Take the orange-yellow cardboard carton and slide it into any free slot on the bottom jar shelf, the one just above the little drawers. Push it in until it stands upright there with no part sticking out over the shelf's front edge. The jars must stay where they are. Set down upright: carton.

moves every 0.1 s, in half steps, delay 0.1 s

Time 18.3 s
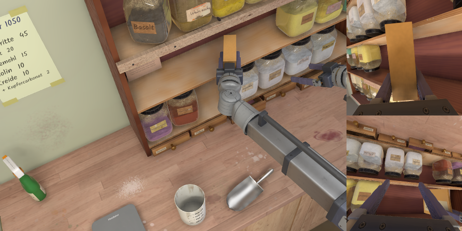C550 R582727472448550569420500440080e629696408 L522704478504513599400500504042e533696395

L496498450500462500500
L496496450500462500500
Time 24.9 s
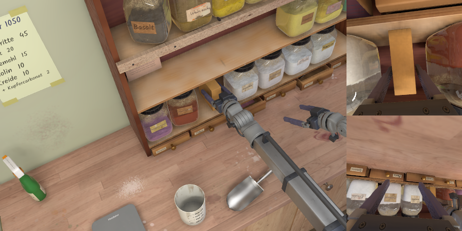C550 R582783472448550569420500440080e629751408 L505765496459521589409500458061e542751418

L541498410
L541498410500500500519
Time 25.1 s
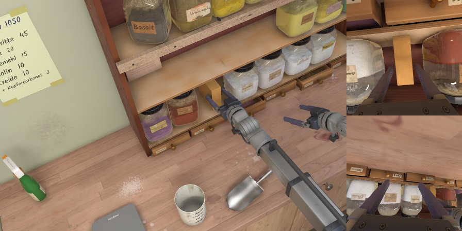C550 R582783472448550569420500440080e629751408 L510765487459521589409500458061e547751409

L538498419
L533500427
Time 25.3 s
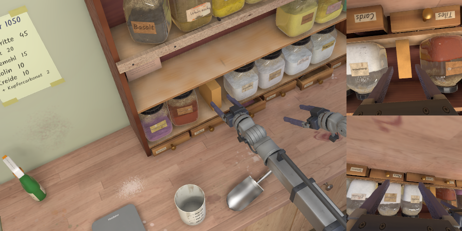C550 R582783472448550569420500440080e629751408 L514765478459521589409500458061e551751400

L525500444
L519498459
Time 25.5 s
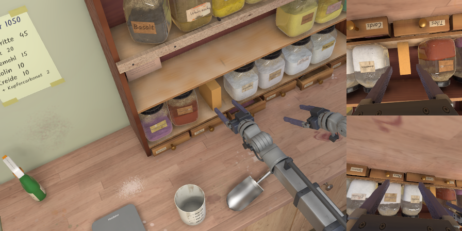C550 R582783472448550569420500440080e629751408 L517765471459521589409500458075e554751394

L509498479
hold
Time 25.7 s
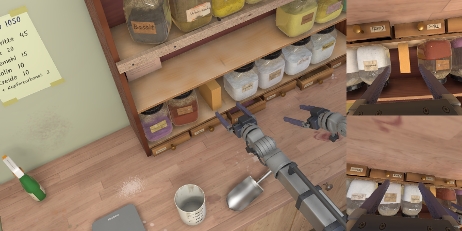C550 R582783472448550569420500440080e629751408 L518765469459521589409500458080e555751391

hold
hold
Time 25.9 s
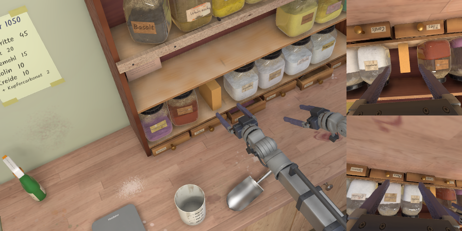C550 R582783472448550569420500440080e629751408 L518765469459521589409500458080e555751391

hold
hold
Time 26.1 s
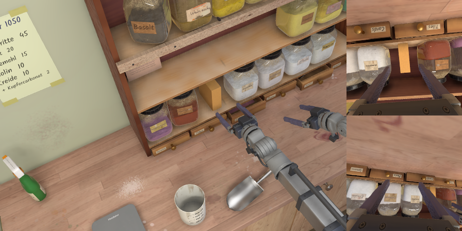C550 R582783472448550569420500440080e629751408 L518765469459521589409500458080e555751391

hold
hold
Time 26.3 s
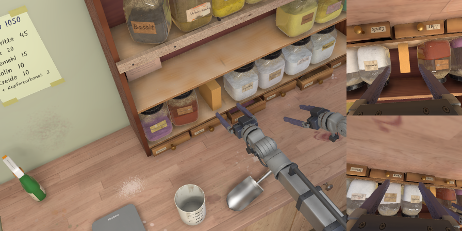C550 R582783472448550569420500440080e629751408 L518765469459521589409500458080e555751391

hold
hold
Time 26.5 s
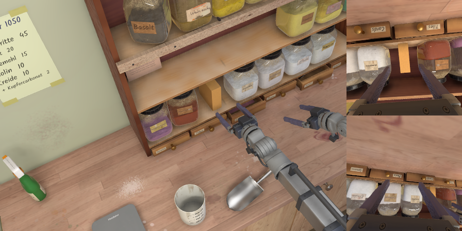C550 R582783472448550569420500440080e629751408 L518765469459521589409500458080e555751391

hold
hold
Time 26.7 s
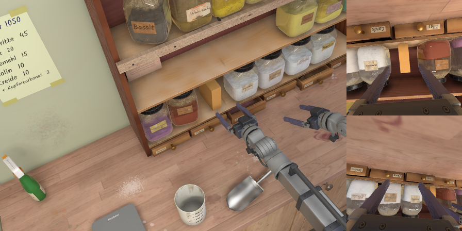C550 R582783472448550569420500440080e629751408 L518765469459521589409500458080e555751391

done
